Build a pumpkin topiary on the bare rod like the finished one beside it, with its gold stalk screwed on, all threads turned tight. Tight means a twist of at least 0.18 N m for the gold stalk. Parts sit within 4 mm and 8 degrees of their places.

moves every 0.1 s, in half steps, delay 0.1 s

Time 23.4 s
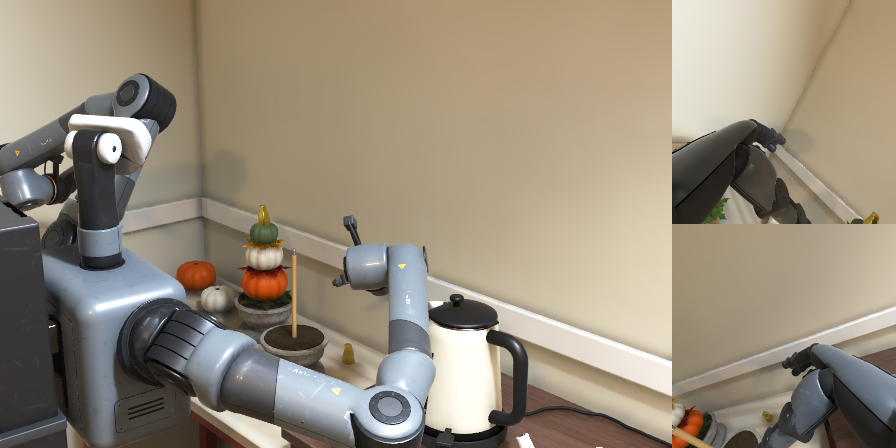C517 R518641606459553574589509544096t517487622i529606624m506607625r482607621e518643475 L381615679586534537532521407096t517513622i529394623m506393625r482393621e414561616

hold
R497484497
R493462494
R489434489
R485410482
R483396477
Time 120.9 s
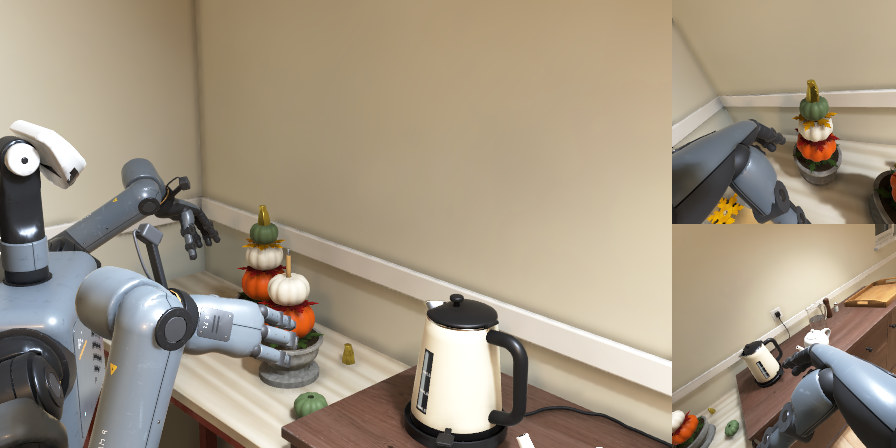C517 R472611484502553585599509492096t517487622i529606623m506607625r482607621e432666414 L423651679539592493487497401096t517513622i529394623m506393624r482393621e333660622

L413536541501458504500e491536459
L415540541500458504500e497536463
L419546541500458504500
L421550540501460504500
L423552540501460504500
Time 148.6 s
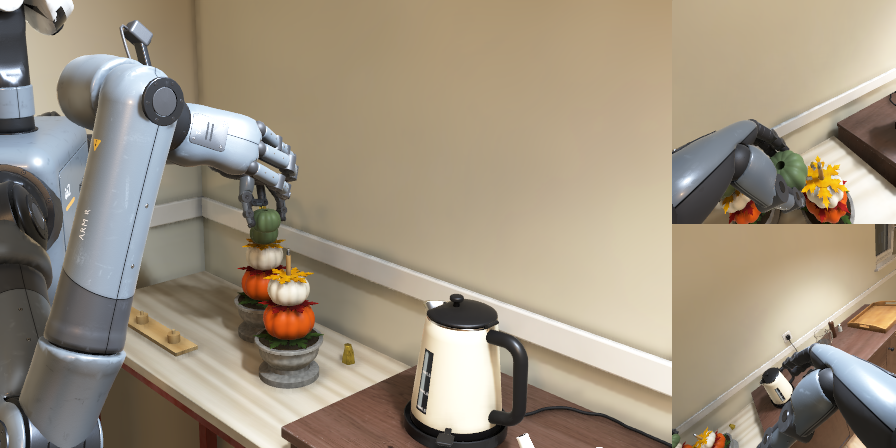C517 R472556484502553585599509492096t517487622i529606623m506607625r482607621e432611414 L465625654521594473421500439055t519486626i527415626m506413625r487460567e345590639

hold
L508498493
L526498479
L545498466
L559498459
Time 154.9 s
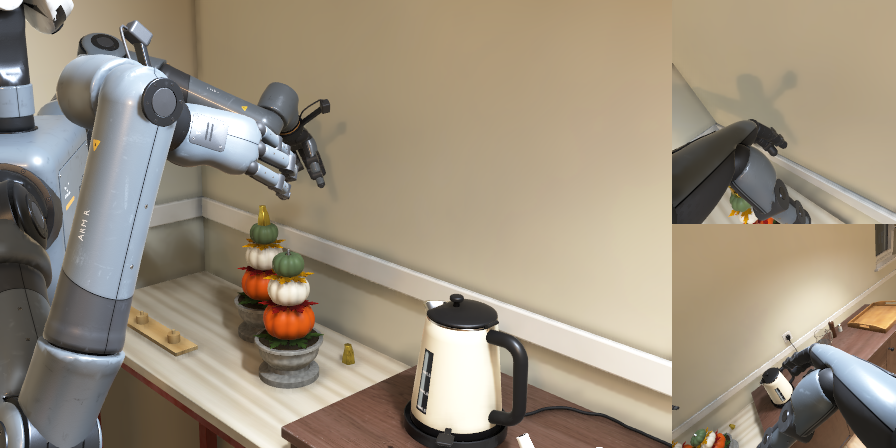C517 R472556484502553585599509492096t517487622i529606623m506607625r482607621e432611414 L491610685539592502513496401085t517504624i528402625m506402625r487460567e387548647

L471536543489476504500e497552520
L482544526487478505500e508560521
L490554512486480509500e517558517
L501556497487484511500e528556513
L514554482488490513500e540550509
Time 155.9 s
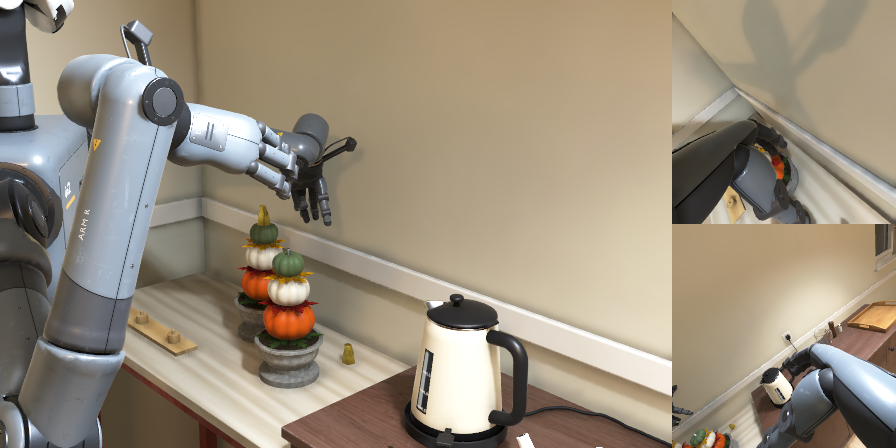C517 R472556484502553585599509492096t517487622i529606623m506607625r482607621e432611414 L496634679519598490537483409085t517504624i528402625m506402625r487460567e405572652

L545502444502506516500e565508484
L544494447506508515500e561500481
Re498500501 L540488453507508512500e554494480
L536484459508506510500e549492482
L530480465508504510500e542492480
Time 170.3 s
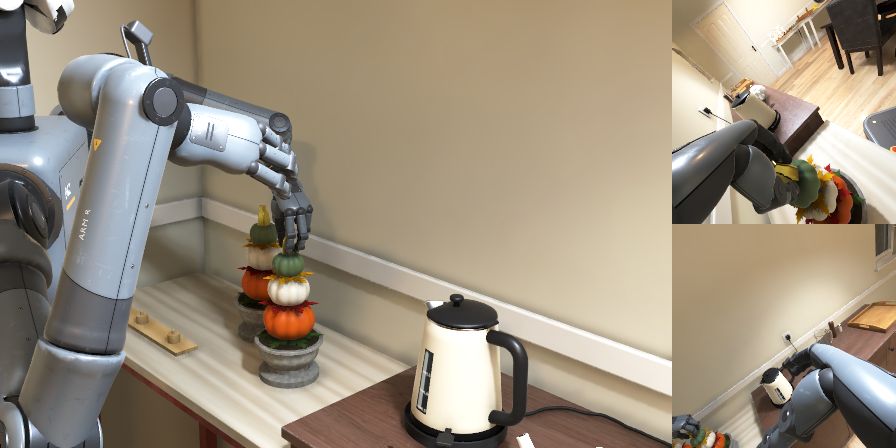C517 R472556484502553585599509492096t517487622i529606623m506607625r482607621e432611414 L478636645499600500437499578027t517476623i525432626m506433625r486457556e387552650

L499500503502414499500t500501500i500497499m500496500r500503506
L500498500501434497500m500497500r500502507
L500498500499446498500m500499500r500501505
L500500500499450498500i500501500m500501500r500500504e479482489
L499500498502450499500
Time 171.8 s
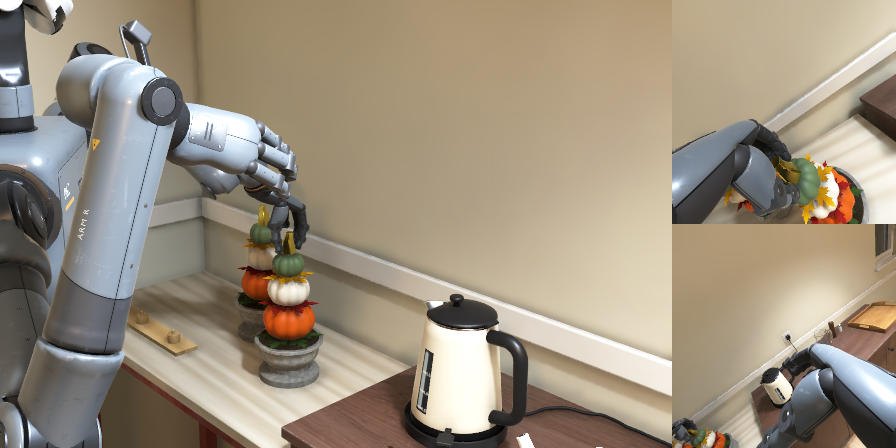C517 R472556483502553585599509492096t517487622i529606623m506607625r482607621e432611414 L478636644500600499452499412031t517477623i526429625m506430624r487460567e386553650

L503502501503386501500
L500502500503386501500e599542501
L501500497501390502500
L501498497501408502500
L499500496500432504500
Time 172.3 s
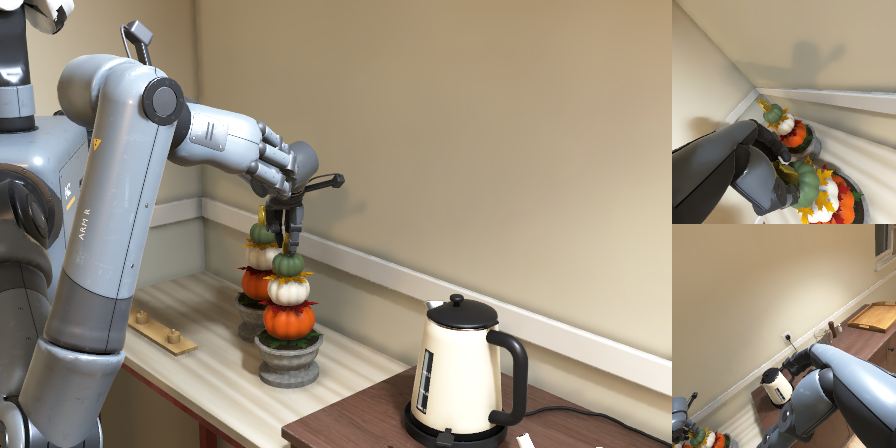C517 R472556484502553585599509492096t517487622i529606623m506607625r482607621e432611414 L479636645501600500548500412031t517477623i526429625m506430624r487460567e408563650

L499500498499464503500
hold
hold
hold
L499500498t500498500i500503500m500503500
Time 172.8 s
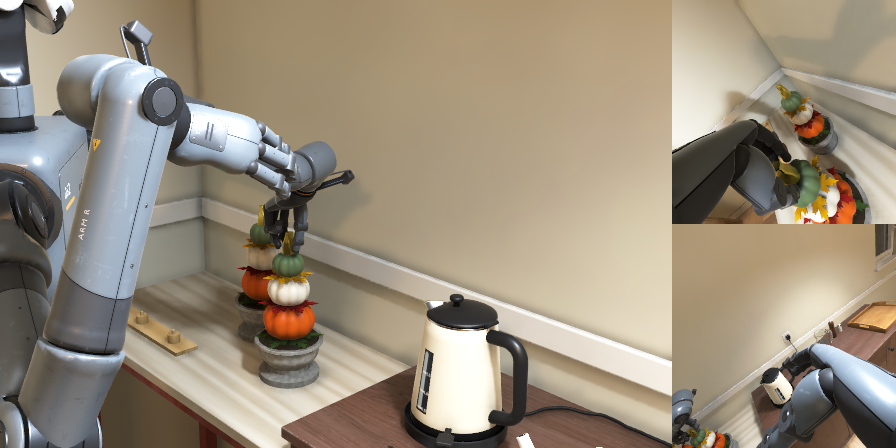C517 R472556484502553585599509492096t517487622i529606623m506607625r482607621e432611414 L479636644500600500561500421031t517477623i526429625m506430624r487460567e411565650

L499498498t500496500i500505500m500505500
Li500505500m500505500
L500498500500502500500t500497500i500505500m500505500
Lt500497500
L499500498500506500500t500499500i500501500m500501500
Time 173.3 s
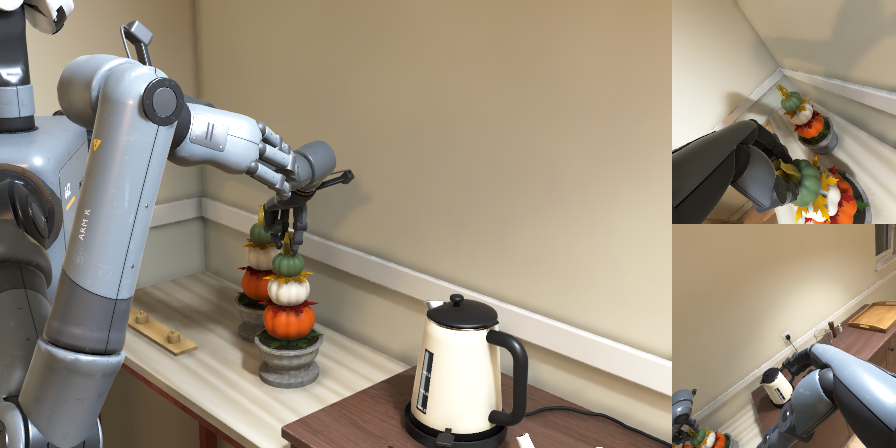C517 R472556484502553585599509492096t517487622i529606623m506607625r482607621e432611414 L479636644500600500560500420022t517474623i525435625m506435625r487460567e411565650

L499500498500526500500t500493498i500503498m500503498r500500498
L499500498500550500500t501488497i500506498m500505497r500500497
L499500498499580498500t500487497i499507498m500506498r500500497
L499500498497602499500i499508498m500507498r500500497
L497500499498612501500r500500497
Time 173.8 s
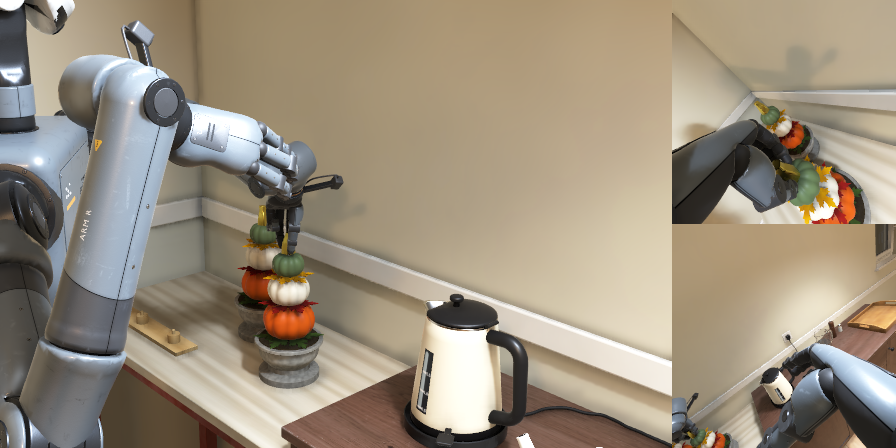C517 R472556484502553585599509492096t517487622i529606623m506607625r482607621e432611414 L479636644500600500507500400019t517471623i525435624m506436624r487460563e400560651

L497500499497614499500r500500497
L497500499497614499500r500500497
L497498499497614499500
L496500500497612499500r500499498e435462475
L496500500497606499500
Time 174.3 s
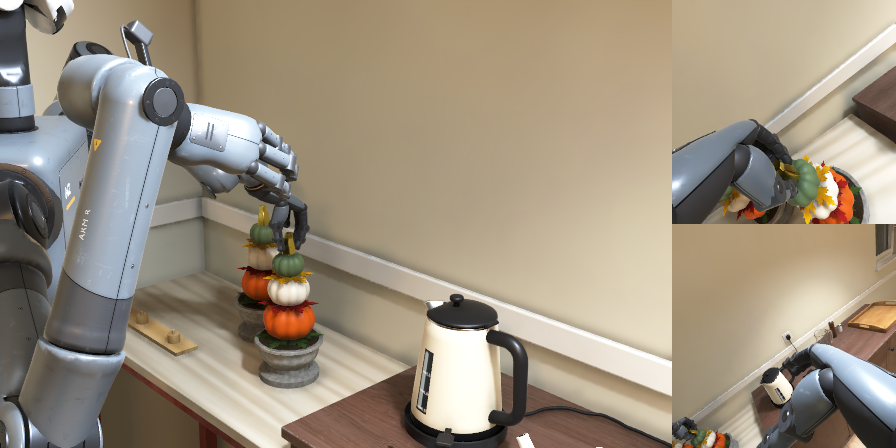C517 R472556484502553585599509492096t517487622i529606623m506607625r482607621e432611414 L478636644499600501416499446019t517471623i525435624m506436625r487459559e378548647

L496498501497584497500e479476484
L498498501497560499500r500499498
L498498501498548501500e508482493
L498498501497544499500
L499498503499542498500
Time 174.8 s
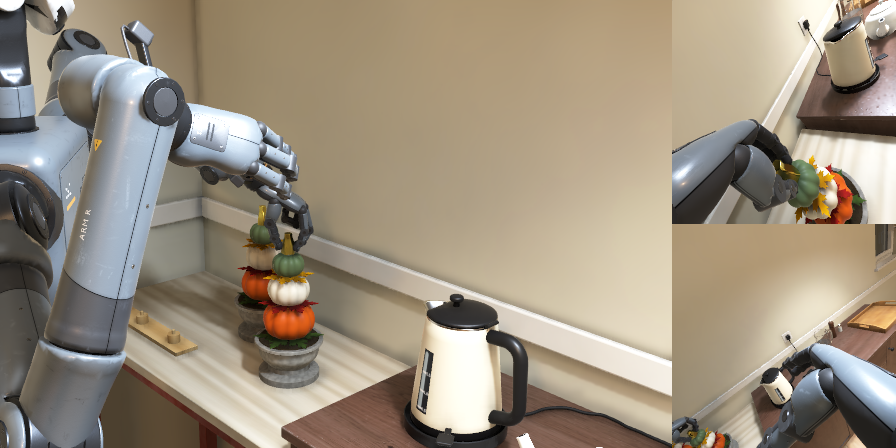C517 R472556484502553585599509492096t517487622i529606623m506607625r482607621e432611414 L478636644499600500400499504019t517471623i525435624m506436625r487458556e376543644

L499498503500546500500
L499498503501550502500
L498498501498550501500
L498498501498552501500
L498500501500562500500
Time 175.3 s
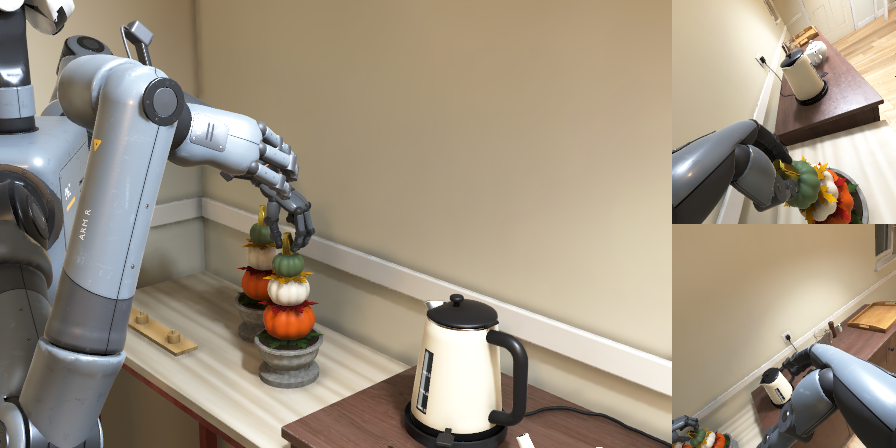C517 R472556484502553585599509492096t517487622i529606623m506607625r482607621e432611414 L478636644500600500412500547019t517471623i525435624m506436625r487458556e380548647

L499498503500584500500
L499498503498596501500
L501498502498586501500
L500498500500562500500
L498498501500530500500
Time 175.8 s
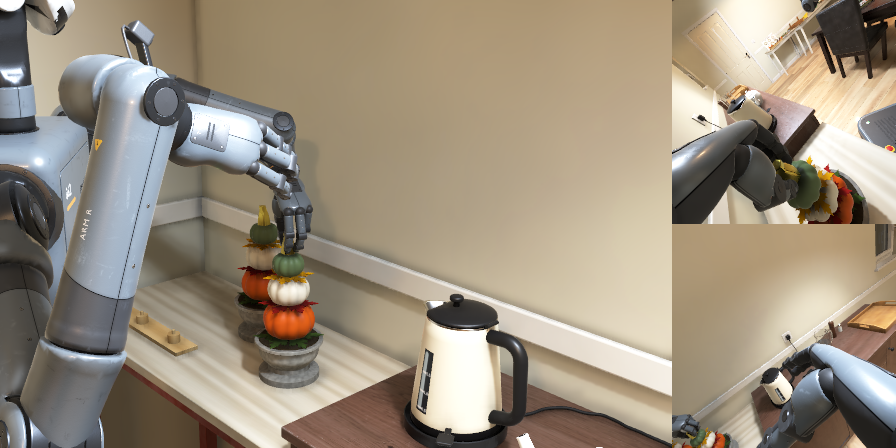C517 R472556484502553585599509492096t517487622i529606623m506607625r482607621e432611414 L478636645500600500466500594019t517471623i525435624m506436625r487458556e393557651

hold
hold
hold
L498498501503500501500t501493498i500504499m500504498
L499496503503498501500t500499500i500501500m500501500
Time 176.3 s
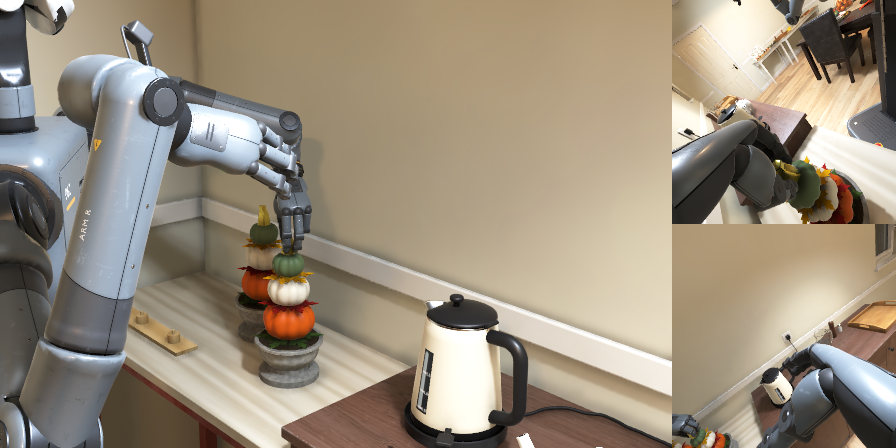C517 R472556484502553585599509492096t517487622i529606623m506607625r482607621e432611414 L478636645500600500470500595019t517472623i525435624m506435625r487458556e394557651

Lt500501500i500499500m500499500
L498498501500494500500t500502500i500499500m500499500
L498498501500474500500t500502500i500499500m500498500
L498500501502448499500t500503500i500498500m500498500
L498500501502420499500t500503500i500496500m500497500
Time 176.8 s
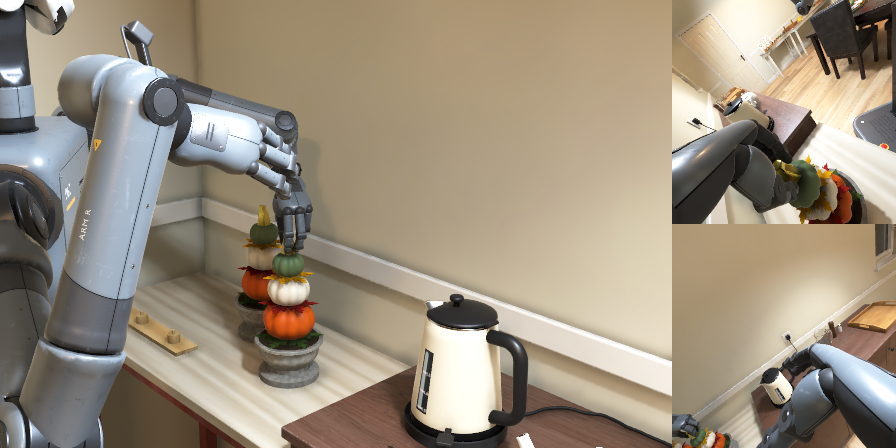C517 R472556484502553585599509492096t517487622i529606623m506607625r482607621e432611414 L478636645499600501450499587026t517474623i525432625m506432625r487458556e390554650

L497500499502404499500i500497499m500498499
L497500499501416497500i500498499
L499498498501438497500m500499500r500500501
L502500499500448500500i500500501r500501504
L502500499500448500500r500501505
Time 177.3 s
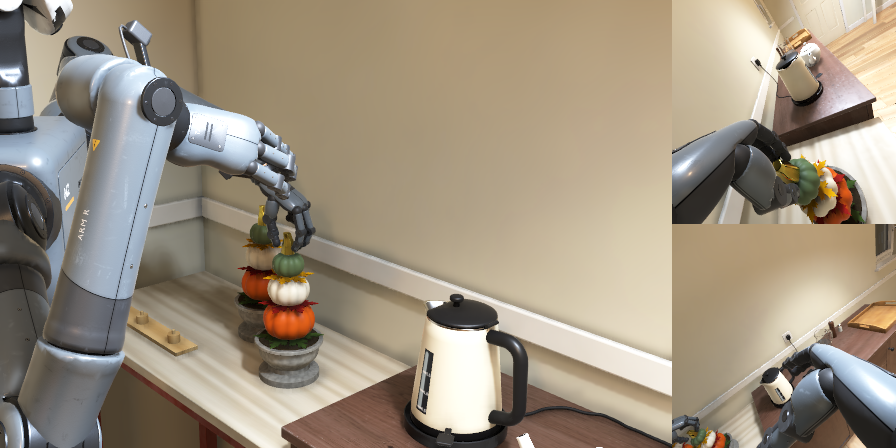C517 R472556484502553585599509492096t517487622i529606623m506607625r482607621e432611414 L478636645499600501406499534031t517476623i526429624m506430625r487458558e378546646

L501500497499450498500i500501500r500501505
L499500496499452498500r500501505
L499500496500454500500r500501505e492494496
L501500497500454500500
L503498501501454497500e489516506
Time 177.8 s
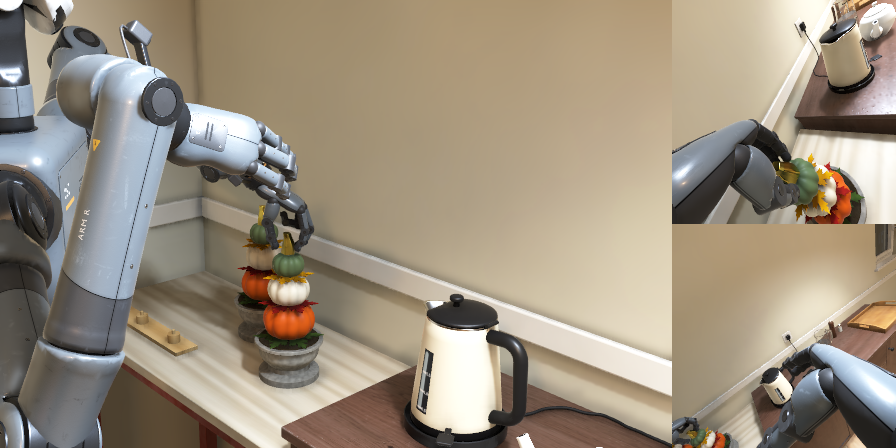C517 R472556483502553585599509492096t517487622i529606623m506607625r482607621e432611414 L478636644499600500401499490030t517476623i526430624m506429625r487460566e376542644

L501500502502444499500
L504500499502422499500
L501502497502402499500
L504498499501390497500
L504500500502386499500
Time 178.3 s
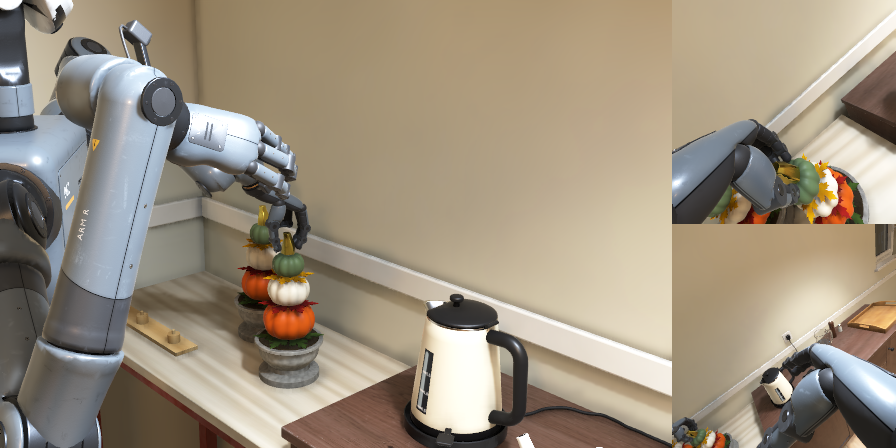C517 R472556484502553585599509492096t517487622i529606623m506607625r482607621e432611414 L478636644500600500428500430030t517476623i526430624m506429625r487460566e379547647

L503500501503386501500
L503500501503386501500e598552510
L502500499501386502500
L502498499501392502500
L499500498501410502500
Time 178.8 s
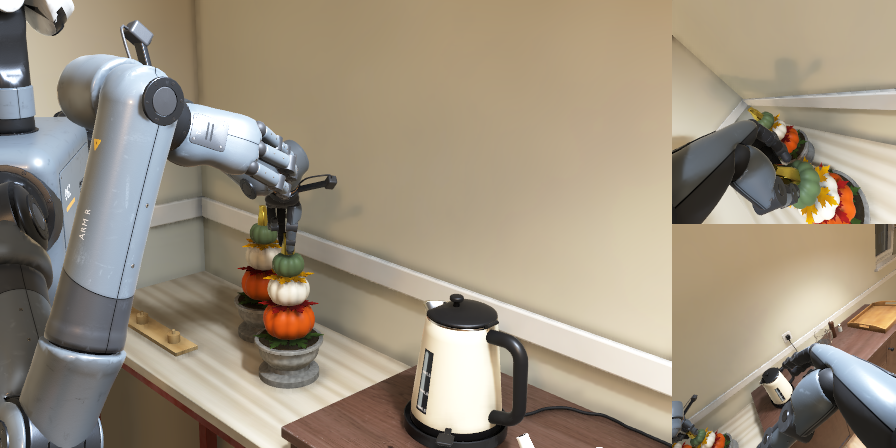C517 R472556484502553585599509492096t517487622i529606623m506607625r482607621e432611414 L479636645501600501536500407030t517476623i526430624m506429625r487460566e405563651

L499500498501436502500
L499502498499468503500
L498502501499490503500
L498500501
hold
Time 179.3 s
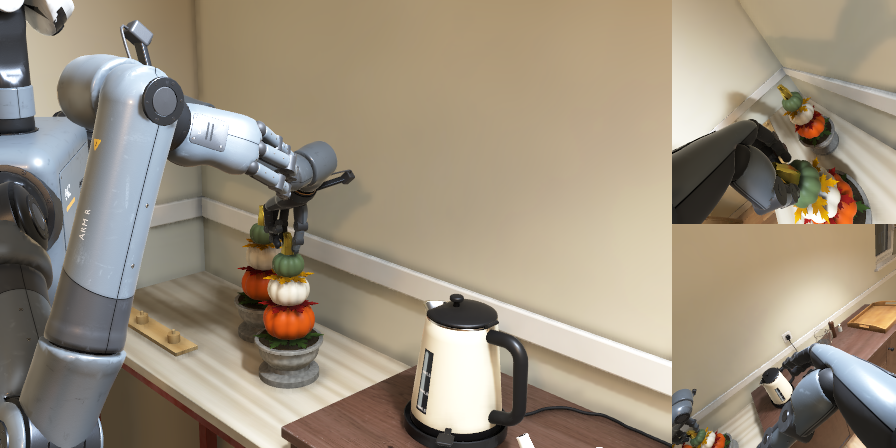C517 R472556484502553585599509492096t517487622i529606623m506607625r482607621e432611414 L479636645499600501562501421030t517476623i526430624m506429625r487460566e411565650

L501500497500502500500t500497500i500503500m500504500
L501500497499502498500t500496500i500504500m500506500
L499500498t500496500i500504500m500506500
Lt500496500i500504500m500505500
L499500498498502501500i500499500
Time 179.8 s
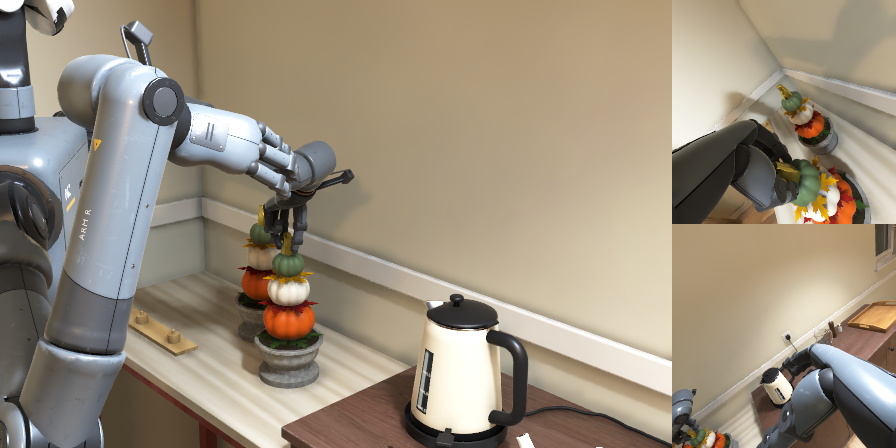C517 R472556484502553585599509492096t517487622i529606623m506607625r482607621e432611414 L479636644500600500561500421022t517473624i525433625m506435625r487460566e411565650

Li500501500m500502499
L499500498500508500500t500492498i500504499m500504498r500499498
L500500500500530500500t500490497i499506498m500505497r500500497
L500500500500558500500t500492498m500505498r500500497
L499500498499586498500t500492498i499506499m500506498r500500497
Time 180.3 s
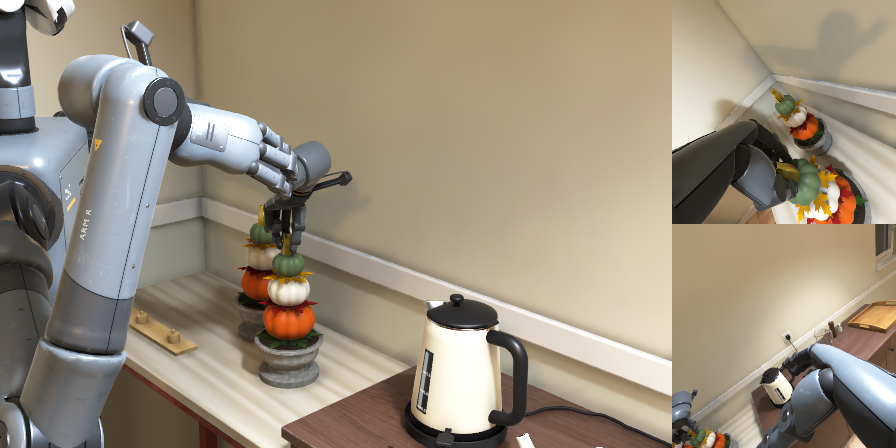C517 R472556484502553585599509492096t517487622i529606623m506607625r482607621e432611414 L479636644500600500541500409019t517471623i525434624m506436624r487460564e407564650

L499500498499604498500t501491498r500500497
L499500498499612498500t501490497i499507499m500507498r500500497
L499500498497614499500t501488497i499508498r500500497
L499500498498614501500t501487496m500507497
L499500498497614499500r500499498
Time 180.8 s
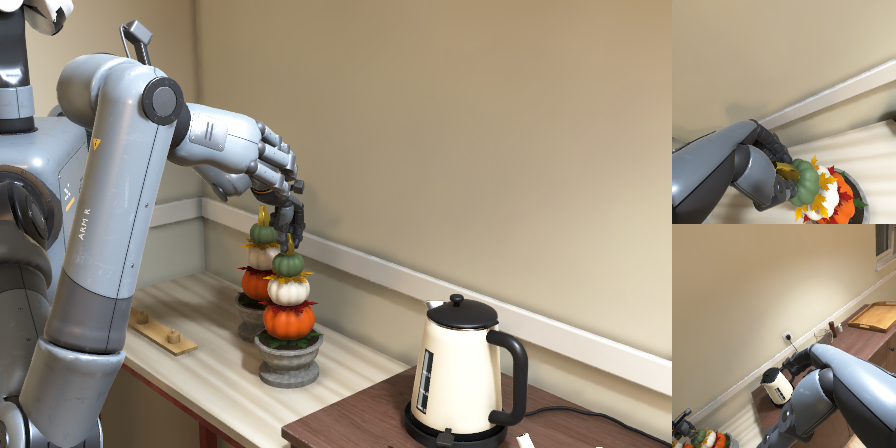C517 R472556484502553585599509492096t517487622i529606623m506607625r482607621e432611414 L478636644499600500442500418019t517471623i525434625m506437625r487460559e384552649

L497500499497612499500r500499498
L497498499497604499500
L499498498497578499500
L500498500497554499500t501488497m500508497r500499499e502480493
L499498498497544499500
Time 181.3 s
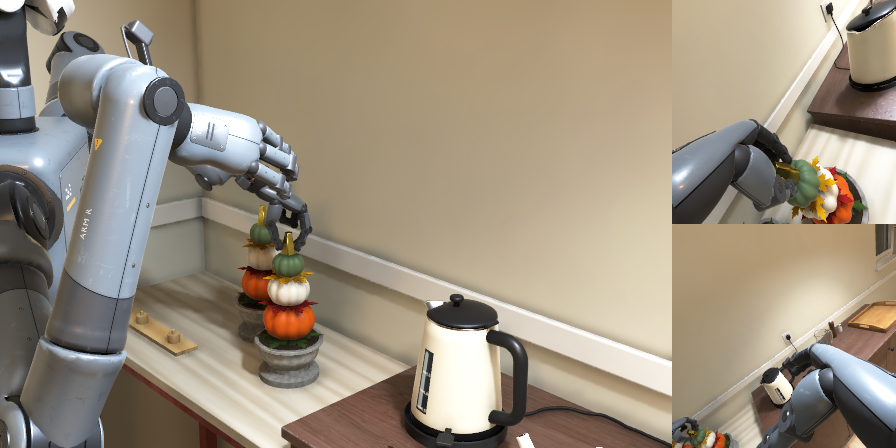C517 R472556484502553585599509492096t517487622i529606623m506607625r482607621e432611414 L478636644500600500401500488019t517470623i525434625m506437625r487458557e376543644

L500498500499540498500e514486497
L500498500500540500500
L498498501501544502500
L500498500500548500500
L500498500498548501500
